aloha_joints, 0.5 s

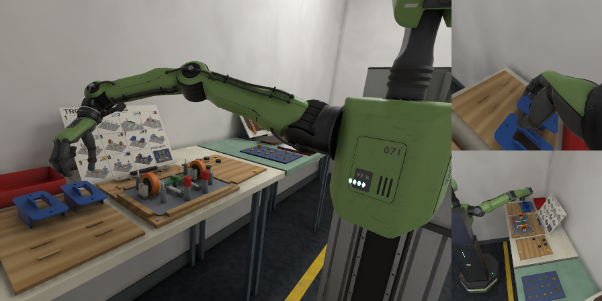R joints -43 116 46 67 106, 483 -586 143, -1 16 -99, 93 37 5, 49, tips 15 15 124, 24 79 125, 6 79 125, -10 40 66. Torso joints 604. Base. Camera 615 129 383, -65 -71 -26, -75 66 6
[-0.758, 2.028, 0.804, 1.169, 1.853, 0.51, 0.015, 0.015, 0.124, 0.024, 0.079, 0.125, 0.006, 0.079, 0.125, -0.010, 0.040, 0.066, 0.604, 0.000, 0.000, 0.000]

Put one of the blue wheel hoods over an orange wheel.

[-0.867, 1.985, 0.680, 1.058, 1.930, 0.51, 0.015, 0.015, 0.124, 0.024, 0.079, 0.125, 0.006, 0.079, 0.125, -0.010, 0.041, 0.065, 0.604, 0.000, 0.000, -0.001]
